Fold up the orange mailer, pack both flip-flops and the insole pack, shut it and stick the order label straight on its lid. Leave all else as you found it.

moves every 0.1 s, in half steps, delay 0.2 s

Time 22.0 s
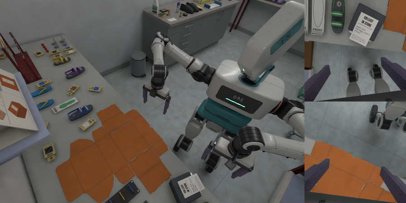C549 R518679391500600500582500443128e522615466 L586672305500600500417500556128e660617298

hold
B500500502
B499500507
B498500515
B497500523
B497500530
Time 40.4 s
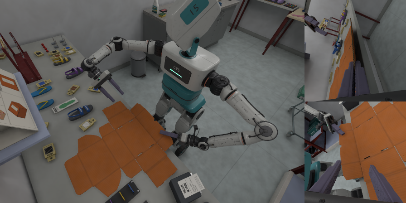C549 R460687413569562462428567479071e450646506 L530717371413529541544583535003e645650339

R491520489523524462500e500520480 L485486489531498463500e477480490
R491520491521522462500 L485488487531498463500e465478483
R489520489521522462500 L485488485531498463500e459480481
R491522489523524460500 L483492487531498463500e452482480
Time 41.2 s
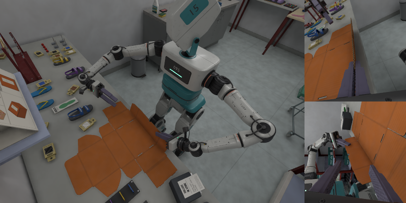C549 R456696409582530451480595523071e450657496 L523712365436550559576527560003e632641333

L481502486531498464500e439506487
R500500500500500500500 L481504486531498464500e429506488
R500500498 L481506486531498464500
L481510486531498464500
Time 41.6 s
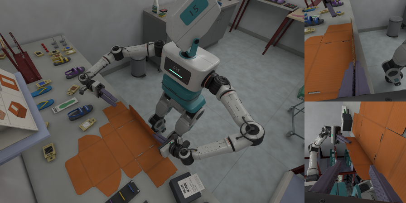C549 R456696409582529450481595524071e450658496 L519711362450551570578491562003e619641329

L481512486531498464500
L481514486529498464500
L481516488529496464500
L483518489529496464500
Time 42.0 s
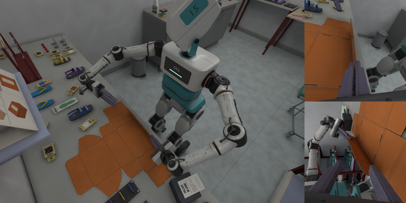C549 R456696409582529450481595524071e450658496 L515712359464546581571457556003e601643329

L489516493527498470500
L509504507515498493500
L536488523500498520500e576492482
L561474537497498536500e622486478
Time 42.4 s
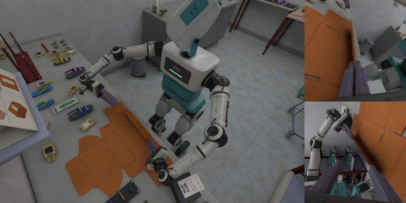C549 R456696409582529450481595524071e450658496 L512715357474537589557431545003e584652332

L573468544498496544500
L578468549498496546500
L582470549498494544500
L579474545498492542500
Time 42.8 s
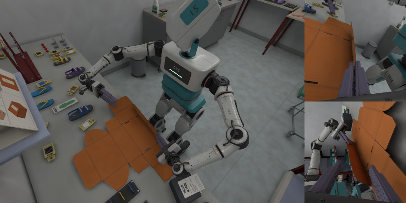C549 R456696409582529450481595524071e450658496 L525710365463533587571450550003e607649329

R504502494 L571478540496492542500
R525512470 L553484533495494534500
R545524444 L536490523496494524500
R556530432 L519496512499496514500
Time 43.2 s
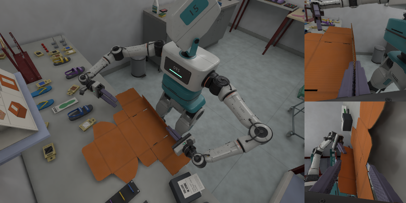C549 R457696408582529450481595524071e450658496 L541705374450524583580476556003e634649334

R556530432
R552526436 L500500500502500502500
R549526440
R543522445
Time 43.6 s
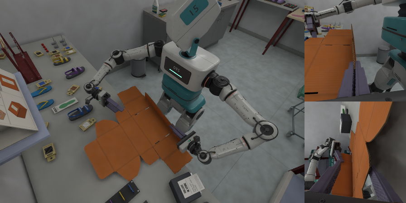C549 R469702393582529451481595524071e452662489 L545704376446522581580484558003e642649337

R534518457500500500460
R520510476500500500460
R507504493500502500460
hold
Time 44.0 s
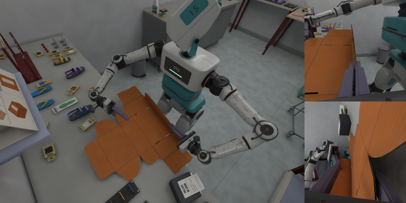C549 R478707382582529451481595524071e454665480 L545704376446522581580484558003e642649337

R498500502500500500460
R500498500500500500470
hold
hold
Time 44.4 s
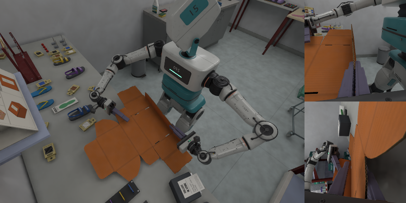C549 R478707382582529450481595524031e454666480 L545704376446522581580484558003e642649337

hold
hold
hold
hold
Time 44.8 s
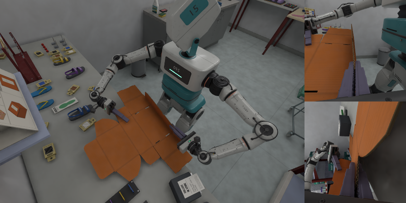C549 R478707382582528450481595524004e454666481 L545704375445520581580484558003e642649337

R502502498493496509500 L500502504494500499500
R502502496485492517500 L501504506490498501500
R500508498476492522500 L497506508484498501500
R494516501470490524500 L491508507480498500500
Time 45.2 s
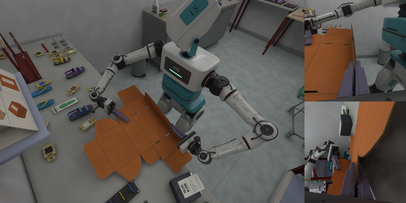C549 R478707382582529450478596518004e454666480 L545704376445521581580485559003e643649337

R490520503468490525500e500502504 L487508507480498502500
R490520503465490529500 L485510507480498502500
R488518501463490531500 L482510504480498502500
R484520501463490531500 L478508502480498502500
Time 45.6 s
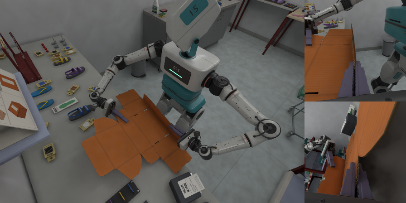C549 R476709382580529448462592493004e454668481 L543706378443531576578494562003e646648339

R478522500463492533500 L470510497480498502500
R474524498463492533500 L466510495480498502500
R472522496465494533500 L462508493480498502500
R470518493467494535500 L461508489482498504500e473494486
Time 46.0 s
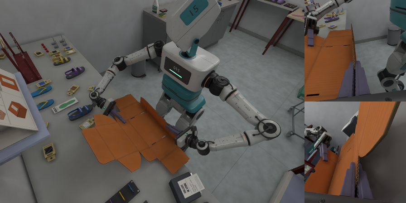C549 R471712382577529443445576465003e455671483 L538708378441540570578504563003e645648339

R469518491469496536500 L457508486482498504500e467490483
R467518489469496536500 L457510484482498504522
R467514489469498536500 L455510482481498506500
R469508487467500535500 L455510484483498507537
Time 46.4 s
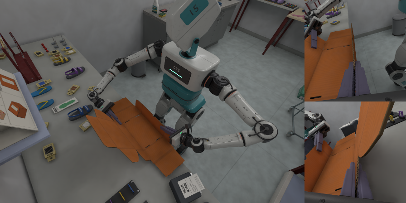C549 R464715380572530437432550446003e456673482 L530710376439546565577514562003e639647336

R473506488467500533500 L459510485486498505500
R477506492471500532500 L469508487490498505540
R482508496476502528500 L479504490494500505526
R488510499480502524500 L487504489496500502524
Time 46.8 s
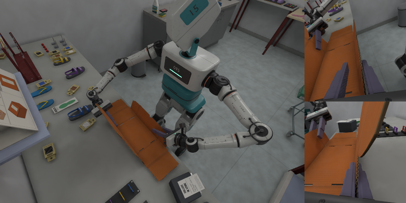C549 R458716378564532430424518438003e457674483 L521711373436549560576524561045e632647333

R492510501489500515500 L500510472495498490500
L512516453494496477517
L515520443494496473500
L513522441494496471516
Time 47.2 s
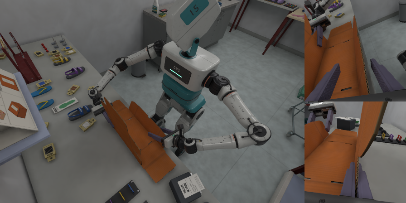C549 R456716377560532427422501437003e456675487 L519713368438554557576524560086e630646332

L515522443494498471500
L515522443494498471517
L515522441494496471500
L513520447494496473500
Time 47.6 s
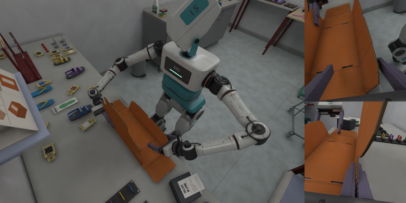C549 R456716377560532427422501437003e456675487 L523718355450568553578510561120e625642331

L507512468497498484500
L501504490
hold
hold
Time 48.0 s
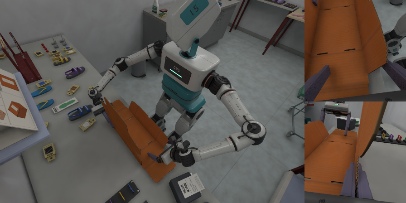C549 R456716377560532427422501437003e456675487 L525721346460576550578500563128e619639329

L505504492
L507508483
L483506464500492500500
L456502448500480500500e468498495
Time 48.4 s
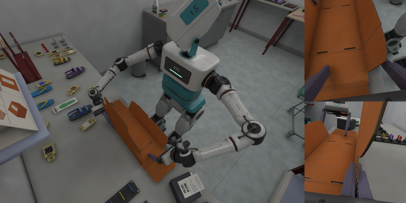C549 R456716377560532427422501437003e456675487 L526721345460576550578500563128e619639329

L454498448500468500500e484490499
L464496455498458500500
L468496469498456500500
L468496479500460500500e512500501
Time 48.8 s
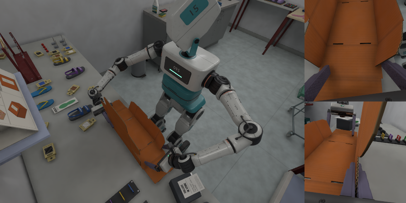C549 R456716377559532426422501437003e456675487 L518722335451576542565499576128e615639329

L469496485500468502500
L473496492500476502500
L474492502500492500500e490502499
L475494508500510500500e476516496
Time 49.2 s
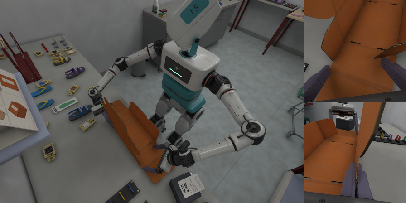C549 R456716377559532426422501438003e457675487 L512721331441576527542500591128e618638329

L473496512500524500500
L470496520500530500495
L484498529500532500500
L499500534500532500485
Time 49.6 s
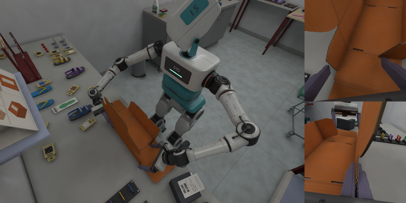C549 R456716377559532426422501437003e456675487 L506719333444576533551500586128e613640329

L515500537500526500500
L520502544500518500500
L508498549500514500500
L491496555500516500504
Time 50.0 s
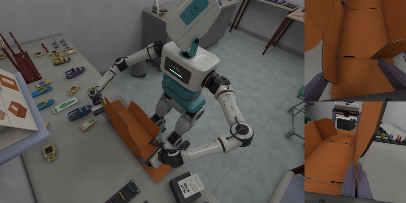C549 R456716378560532427423500436003e456675487 L507719340453577544568500573113e607641328

L473496560502518500500
L461496559502518500506
L459498555502514500500
L464494549500508500478
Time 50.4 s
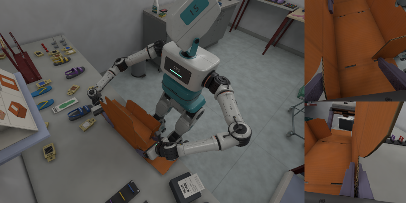C549 R456716378562532428424500435005e457675486 L504718352458577549576500565114e604641328

L488476525498508498500
L512454497498510496460
L524442472494510499460
L531442463490514505465
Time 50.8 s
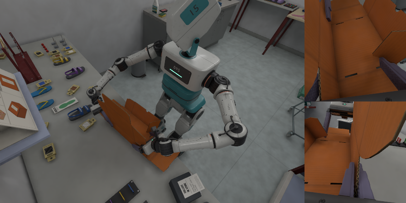C549 R455714379562529427424500436006e457675487 L501714356459575551578500563118e600641329

L539452463485526517500
L543464464478538528493
L551478464469550539500
L555488467464560549496
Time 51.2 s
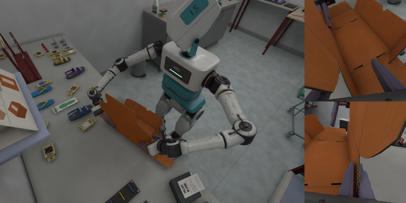C549 R457716378562532428424500435008e457675486 L508703348458575551585513550081e607637329

L555492467463564553500
L555494469463566553506
L553494468461566555500e549512512
L553494468461564555504
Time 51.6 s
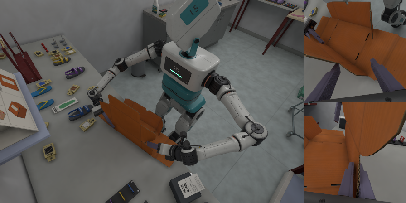C549 R457717378562532428424500435008e457676486 L520701341453572551585553502079e621641330

L553496464461562555500
L553500462459562555505
L554500460457562555500
L556502461457562555506
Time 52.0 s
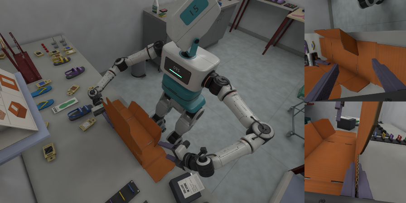C549 R456717377560533427422500437003e457676487 L532699333449567554544574450088e631644332

L556504461457560557500
L554504458457558557506
L554504458457558557500
L549504462459554553500
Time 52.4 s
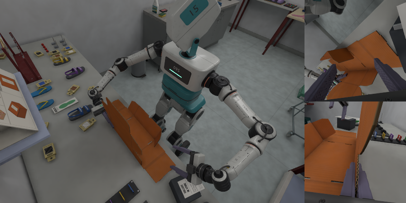C549 R456717377560533427422501437003e456676487 L544700324446562557483558421100e636647334

L530502476473534532500
hold
hold
L500502502500500500500
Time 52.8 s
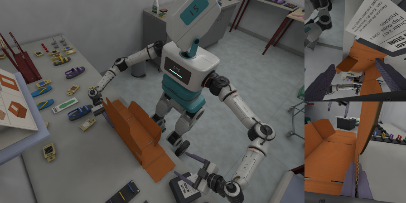C549 R456717377560532427422501437003e457676487 L553700317446559560444528422100e637649334

L500502500
hold
L492498501498500500500
L455492504490500497500e485488493
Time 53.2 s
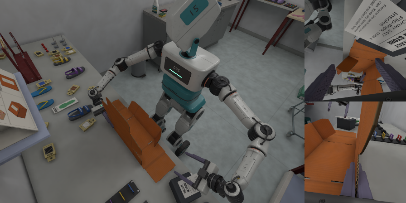C549 R456717377560532427422501437003e456676487 L553700318446559560444527422100e637649334

L417484509480500494503
L399478511476500496500
L397478511476500496505
L397478511476500496500
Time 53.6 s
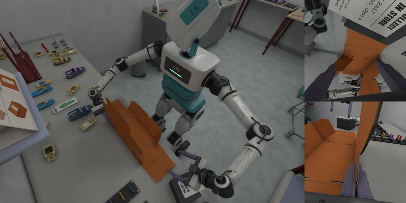C549 R456717377560532427422501437003e457676487 L540698319447566554444521420100e633647333

L397478511476500496500
L401480510476498496500
L407490510478498496500
L427522514484502497500e444490497
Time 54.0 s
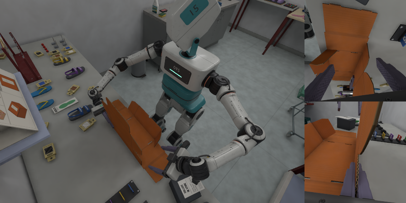C549 R456717377560533427422501437003e457676487 L517693322450576541444508417105e620644329

L451556514490504499500
L471582514496506502500
L483596515500506502500
L489588513500506500500
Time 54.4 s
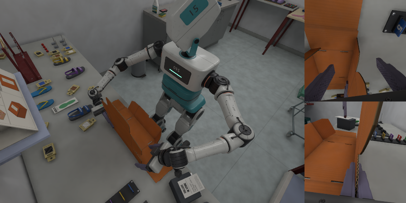C549 R456717377560533427422501437003e456676487 L503700325452581534443500418105e607643328

L493570511
L496550506500504500500
L498540504500504500496
L500532502
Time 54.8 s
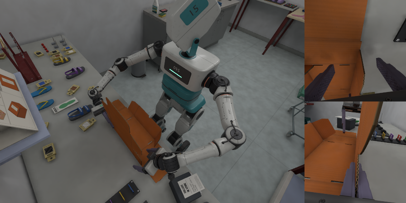C549 R456717377560533427422501437003e456676487 L501718328453581536440500420105e602651329

L502526504500502500483
L507516511500504500500
L513506515500506500473
L517500513500510500500
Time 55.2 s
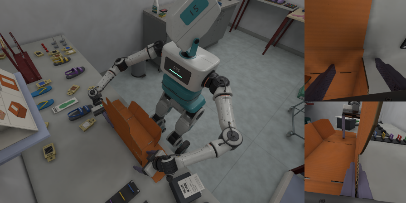C549 R456717377560533427422501437003e456676487 L501725329454581537438500422090e601654329

L519500514500514500487
L519500516500522500500
L519500514500530500490
L519500514500538500500e470494501
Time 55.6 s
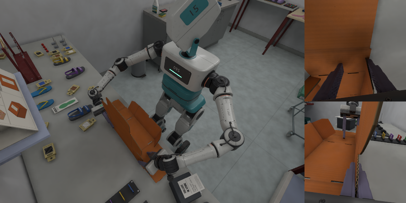C549 R456717377560532427422501437003e456676487 L505725332458581541431500428060e603655329

L521498514500542500513e466496503
L523496512500542498500
L527494512500542498526
L523492512500530500500
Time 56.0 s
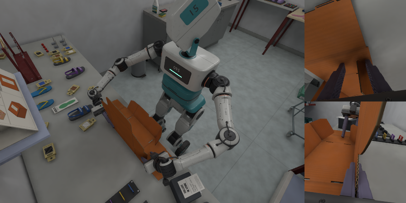C549 R456717378561532428423501436003e457676486 L509724335471581551413499451051e598654330

L515490513500512500520
L513492515500498500500
L509490515500490500505
L500490518500482500500
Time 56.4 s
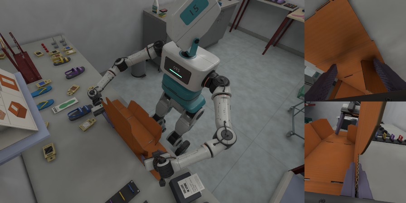C549 R456717378561532428423501436003e457676486 L514723338480581555406500466091e594654330

L490490521500476500500
L482490525502470500500
L476490524502468500503
L478492528502472500500
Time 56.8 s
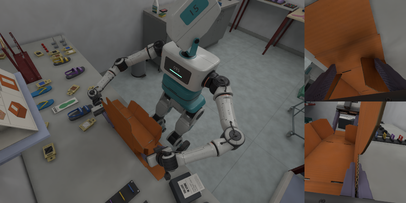C549 R456717378561532428423501436003e457676486 L513720342472581551412500452097e602653329

L479494530502478500504
L479494530500484500500
L477494530500490500506
L475496530502500500500
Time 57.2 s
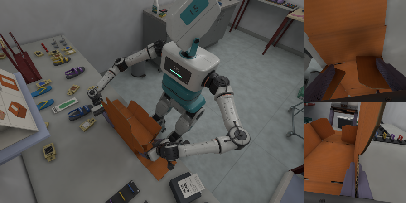C549 R456717378561532428423501436003e457676486 L509719347462581544424500435104e607652329

L473498530502508502500
L473498532502510502500e466498501
L473496534500510502500
L478494526500508502500
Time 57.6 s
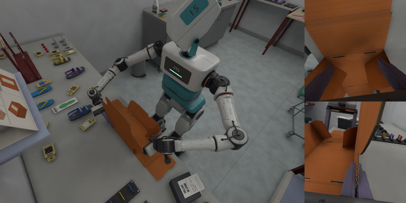C549 R455717378560532427423501436003e457676487 L504718353462581544425500434110e605651329

L487488517502504500486
L500470496502502500500
L514454479500502500472
L523446470
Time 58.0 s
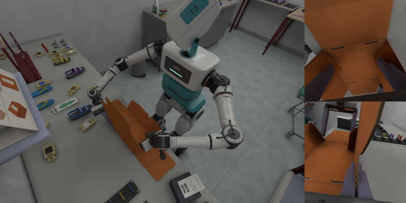C549 R455717378560532427423501437003e457675486 L501716358464581546422501437110e600650329

L525446468500500502471
L531454466504498502500
L539462463506496501503
L554478456510492499500
